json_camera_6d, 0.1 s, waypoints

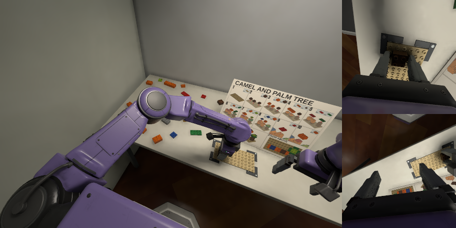R 394 207 417, 0 65 76, -81 -45 38, 94. L 251 193 650, 0 65 76, 37 -71 61, 45. Base. Camera 1404, 0 -65 -76
{"right": {"position": [0.394, 0.207, 0.417], "rotation": [-0.586, 0.615, -0.528, -0.810, -0.445, 0.381], "gripper": 0.094}, "left": {"position": [0.251, 0.193, 0.650], "rotation": [-0.930, -0.281, 0.235, 0.367, -0.707, 0.605], "gripper": 0.045}, "base": [0.000, 0.000, 0.000]}

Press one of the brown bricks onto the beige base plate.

{"right": {"position": [0.393, 0.207, 0.418], "rotation": [-0.583, 0.617, -0.529, -0.813, -0.443, 0.379], "gripper": 0.094}, "left": {"position": [0.251, 0.193, 0.650], "rotation": [-0.933, -0.277, 0.232, 0.361, -0.708, 0.607], "gripper": 0.049}, "base": [0.000, 0.000, 0.000]}
